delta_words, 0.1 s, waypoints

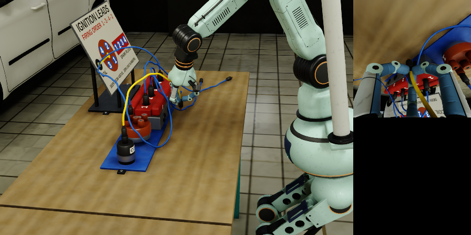R -12 637 1524, -13 95 28, -99 -12 -5, 4, tips 0 -15 131, 8 4 132, -6 4 132. Base. Camera 770, -1 42 91, 100 3 0

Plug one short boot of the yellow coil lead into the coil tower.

R left 34 up 32 near 17 tipnear 5 cw 3 tipleft 14 close 4t500509494i485492487m515491486 B500500500
